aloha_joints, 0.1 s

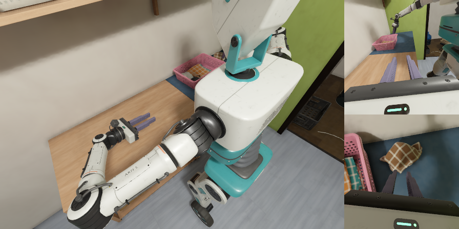R joints 88 69 -107 51 -82 47 8, 555 -691 77, 43 -20 -88, -43 -90 0, 32. L joints 39 82 -63 104 163 -60 -107, 377 208 178, 7 -97 -24, -100 -7 0, 33. Torso joints 368. Base. Camera -118 419 773, 54 -38 -75, -66 -75 -9
[0.682, 1.439, -1.099, 1.820, 2.852, -1.053, -1.865, 0.26, 1.528, 1.207, -1.866, 0.896, -1.438, 0.812, 0.148, 0.25, 0.368, 0.000, 0.000, 0.000]

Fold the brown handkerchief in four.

[0.682, 1.439, -1.099, 1.819, 2.852, -1.053, -1.865, 0.26, 1.429, 1.173, -1.813, 0.795, -1.305, 0.741, -0.070, 0.25, 0.368, 0.000, 0.000, 0.000]
